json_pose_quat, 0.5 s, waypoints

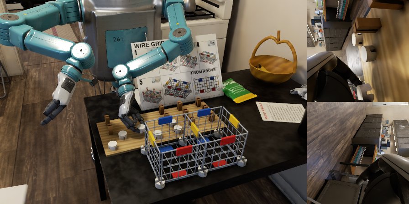R 580 -378 199, -6 -71 -70, 98 -16 7, 34, tips 15 13 124, 15 80 125, 6 44 75. L 546 -69 47, 49 50 -71, -71 70 0, 15, tips 15 -25 124, 16 -66 125, 6 -44 69. Camera 1319 -299 681, -79 29 -54, 34 94 0
{"right": {"position": [0.580, -0.378, 0.199], "rotation": [0.275, 0.712, 0.587, -0.271], "gripper": 0.034, "thumb": [0.015, 0.013, 0.124], "index": [0.015, 0.080, 0.125], "middle": [0.006, 0.044, 0.075]}, "left": {"position": [0.546, -0.069, 0.047], "rotation": [0.352, -0.358, 0.852, 0.148], "gripper": 0.015, "thumb": [0.015, -0.025, 0.124], "index": [0.016, -0.066, 0.125], "middle": [0.006, -0.044, 0.069]}}

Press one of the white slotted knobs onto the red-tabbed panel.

{"right": {"position": [0.581, -0.378, 0.198], "rotation": [0.269, 0.715, 0.587, -0.269], "thumb": [0.015, 0.014, 0.124], "index": [0.015, 0.081, 0.125], "middle": [0.006, 0.043, 0.074]}, "left": {"position": [0.584, -0.051, 0.147], "rotation": [0.352, -0.359, 0.852, 0.149], "gripper": 0.001, "thumb": [0.016, -0.040, 0.120], "index": [0.018, -0.051, 0.121], "middle": [0.007, -0.044, 0.064]}}
